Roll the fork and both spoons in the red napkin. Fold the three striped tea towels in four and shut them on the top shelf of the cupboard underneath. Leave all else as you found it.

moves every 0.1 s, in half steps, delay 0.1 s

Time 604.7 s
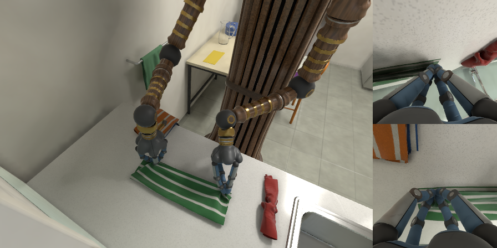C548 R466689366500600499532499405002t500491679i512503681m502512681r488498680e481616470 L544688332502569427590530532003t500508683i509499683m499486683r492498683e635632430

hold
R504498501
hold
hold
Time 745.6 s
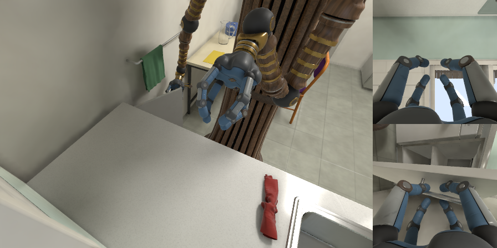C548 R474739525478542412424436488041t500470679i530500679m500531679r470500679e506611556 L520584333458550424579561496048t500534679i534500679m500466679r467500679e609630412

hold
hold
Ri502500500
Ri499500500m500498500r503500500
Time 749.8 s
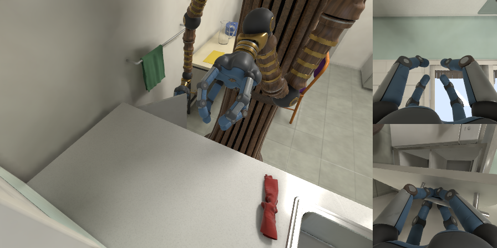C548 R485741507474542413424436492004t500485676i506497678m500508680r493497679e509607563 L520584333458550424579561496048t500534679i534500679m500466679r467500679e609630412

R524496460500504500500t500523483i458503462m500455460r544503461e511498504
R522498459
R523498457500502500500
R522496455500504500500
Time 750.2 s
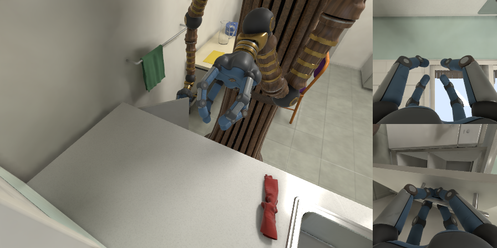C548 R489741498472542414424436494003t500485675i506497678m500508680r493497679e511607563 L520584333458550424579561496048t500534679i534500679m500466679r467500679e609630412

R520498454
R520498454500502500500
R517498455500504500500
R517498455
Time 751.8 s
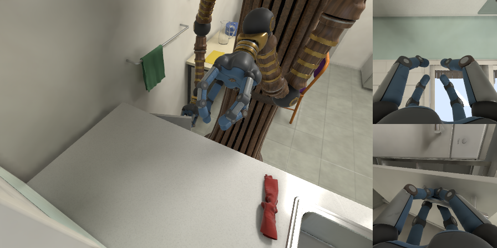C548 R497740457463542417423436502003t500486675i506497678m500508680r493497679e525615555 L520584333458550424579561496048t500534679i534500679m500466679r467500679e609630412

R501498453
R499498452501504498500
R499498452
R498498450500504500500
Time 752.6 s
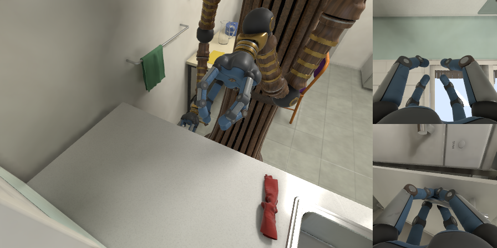C548 R495740437459542419424436505003t500486675i506497678m500508680r493498679e530621545 L520584333458550424579561496048t500534679i534500679m500466679r467500679e609630412

R495500462
R496498471
R500500483503502499500
R504500491
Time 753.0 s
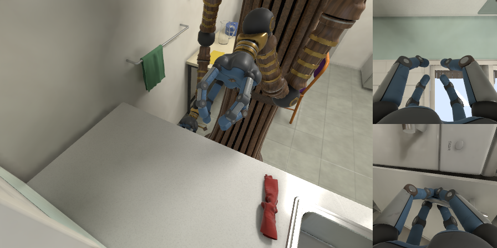C548 R492740428457541420424436507003t500486675i506497678m500508680r492498679e531624540 L520584333458550424579561496048t500534679i534500679m500466679r467500679e609630412

hold
hold
hold
R506500500
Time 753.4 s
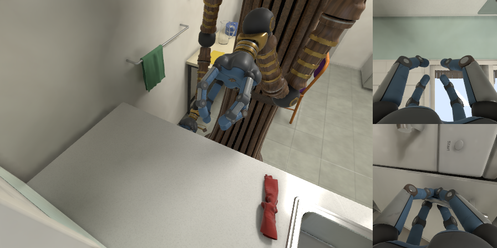C548 R491740426457542420424436507003t500486675i506497678m500508680r492498679e532624539 L520584333458550424579561496048t500534679i534500679m500466679r467500679e609630412

R506500496
R504500491500502500500
R501500487
R501500487
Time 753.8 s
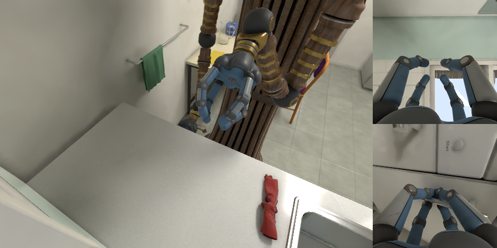C548 R490740424456542421424436508003t500486675i506497678m500509680r492498679e532625537 L520584333458550424579561496048t500534679i534500679m500466679r467500679e609630412

R504500491
R504500495
R503500497
R505500498
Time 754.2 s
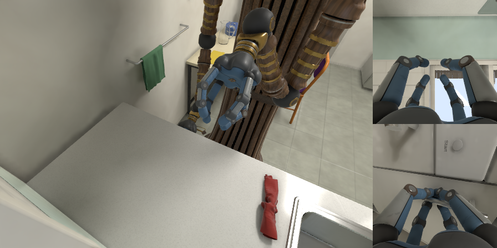C548 R489740421456542421424436508003t500486675i506497678m500508680r493497679e532626535 L520584333458550424579561496048t500534679i534500679m500466679r467500679e609630412

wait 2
Rt500519487i463503468m500460466r539502467
Rt500505495i487503486m500484485r515502486
Rt500487502i519503501m500518500r482502501
Rt500481504i528503503m500524500r476502500
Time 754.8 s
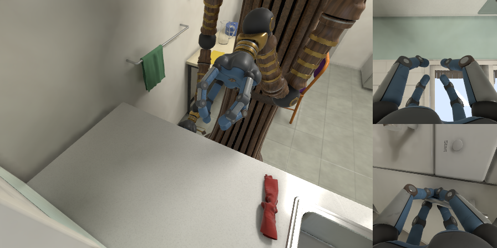C548 R489740421456542421424436508003t500486675i506497678m500509680r492498679e532626535 L520584333458550424579561496048t500534679i534500679m500466679r467500679e609630412

R505500504i525502503m500522501r476501502
Rr484501501
Ri507500500m500507500
Ri505500500
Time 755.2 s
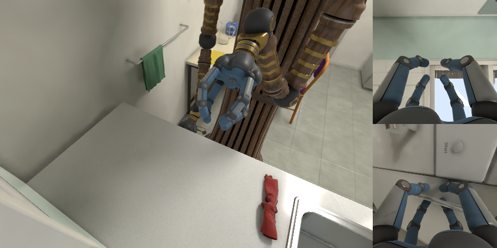C548 R490741421456542421424436508044t500467679i530500679m500530678r469500679e533626535 L520584333458550424579561496048t500534679i534500679m500466679r467500679e609630412

Rm500503500r499500500
Rm500503501
R502498501
Ri503501501
hold
Ri502501501
R502498501m500502501
R501498503i501501502
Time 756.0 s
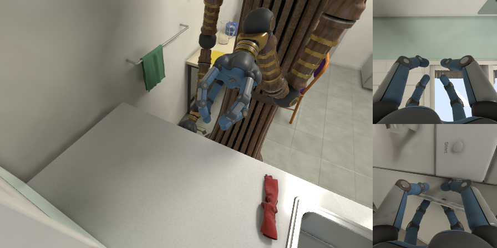C548 R490741421456542421424436508047t500467679i534500678m500533678r467500679e533626535 L520584333458550424579561496048t500534679i534500679m500466679r467500679e609630412

Rm500502501
Rm500500501
Ri500500501m500499500
hold
Ri500501500m500499499
R502498501i500501500
hold
Ri500500499
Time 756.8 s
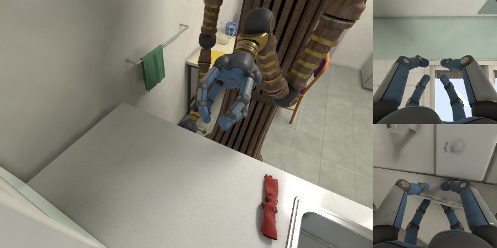C548 R490740422456542421424436508047t500466679i534500680m500533679r467500679e533625536 L520584333458550424579561496048t500534679i534500679m500466679r467500679e609630412

hold
R505496504
R508492512
R513488522
R518482532
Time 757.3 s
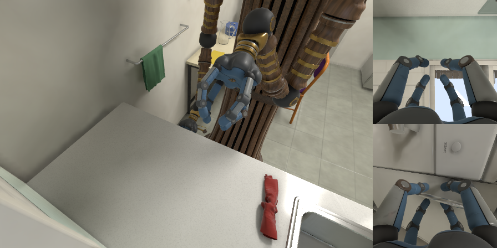C548 R491739423456542421424436508047t500466679i534500679m500533679r467500679e533625537 L520584333458550424579561496048t500534679i534500679m500466679r467500679e609630412

R522480538e507482539
R524480537e505482538
R523480536
R520478538
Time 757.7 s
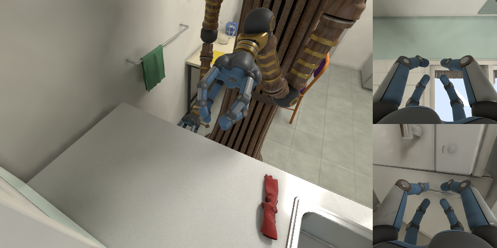C548 R495735431456543421424436508047t500466679i534500679m500533679r467500679e535621545 L520584333458550424579561496048t500534679i534500679m500466679r467500679e610630412

R521480534
R520482531
R514486525
R511490517
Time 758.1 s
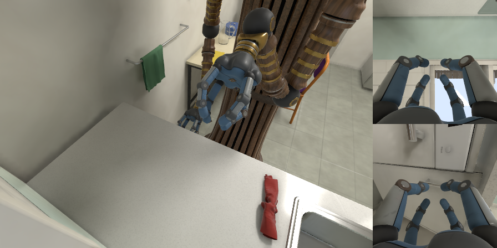C548 R499731438456543421424436508047t500467679i534500679m500533679r467500679e538617553 L520584333458550424579561496048t500534679i534500679m500466679r467500679e609630412

R507494509
hold
hold
R501498503t500497500i503500500m500503500r497500500 L509508504503500499500t500502500i502500500m500497500r497500500
R502496505t500492500i508500500m500509500r491500500 L516520508505500498500t500508500i508500500m500492500r492500500
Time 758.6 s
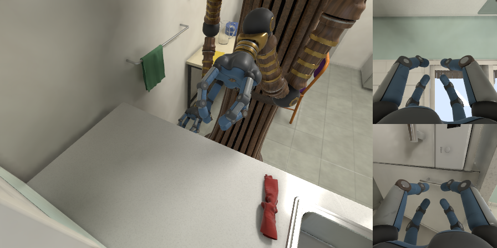C548 R500730440456542421424436508047t500466679i534500679m500533679r467500679e539616555 L520584333458550424579561496048t500534679i534500679m500466679r467500679e609630412

R501494509t500486500i514500500m500514500r486500500 L524532511506500496500t500513500i513500500m500487500r486500500
R500492511t500483500i517500500m500517500r483500500 L527540513508500497500t500517500i517500500m500483500r483500500
R499492513t500482500i519500500m500518500r481500500 L529544513508500495500t500518500i519500500m500481500r481500500
R499494513501500498500t500482500i519500500m500519500r481500500 L531546514508500495500t500518500i519500500m500481500r481500500
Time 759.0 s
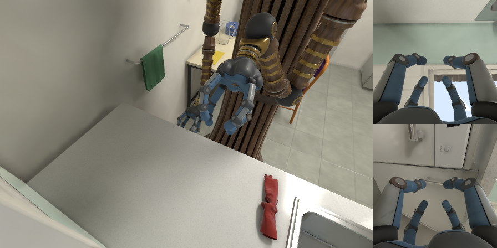C548 R500729442456542421424436508073t500453679i546500679m500546679r455500679e538615557 L524591335459554427581559499072t500546679i545500679m500455679r455500679e615631415

R499494513t500482500i519500500m500519500r481500500 L529546513510500495500t500518500i519500500m500481500r481500500
R500492511t500482500i519500500m500519500r481500500 L528546515510500495500t500518500i519500500m500481500r481500500
R499492513502502501500t500484500i518500500m500518500r482500500 L528546515508500495500t500517500i518500500m500482500r482500500
R499492513i512500500 L529546513508500495500
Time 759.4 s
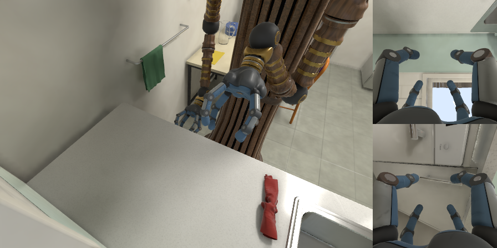C548 R499728444456543421423437508112t500434679i565500679m500565679r435500679e538613559 L529600338461560430582557502111t500566679i564500679m500435679r435500679e623632420

R499492513 L531546514508500495500
R500494511 L530546516510500495500
R500494511 L528546515510500495500
R499492513 L529546513508500495500
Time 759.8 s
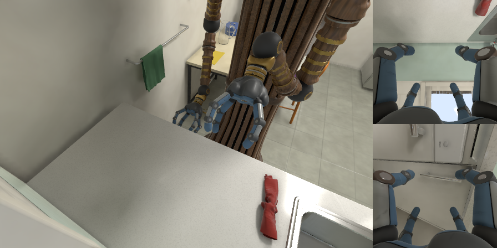C548 R499727447456544422423436508139t500421679i579500679m500579679r421500679e539612561 L536612342463567435585553506139t500580679i579500679m500421679r421500679e631633425

R499492513 L529544513508500495500
R499494513503500499500 L530542516510500495500
R498494510 L533538519511500494500
R498492510 L536536522509500493500
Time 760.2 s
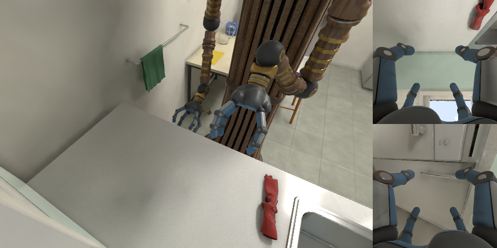C548 R498726450456545422423437507139t500421679i579500679m500580679r420500679e540610564 L542622345466572440587549510140t500580679i579500679m500421679r420500679e638632430

R499492513 L536534522508500495500
R499492513 L538536523510500495500
R499494513 L538536523511500494500
R500494511 L536536522509500493500
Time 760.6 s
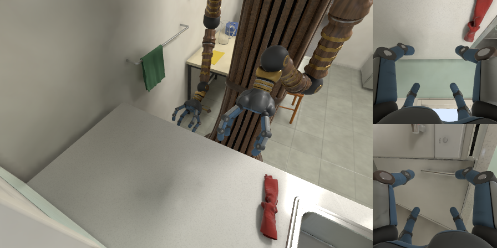C548 R498724452456545422423437507139t500421679i579500679m500580679r420500679e540608566 L549630350469578445589545513140t500580679i579500679m500421679r420500679e646631436

R500494511 L536536522511500494500
R498492510503500499500 L536536522510500495500
R498492512 L536536522510498495500
R499492513 L536536522511500494500
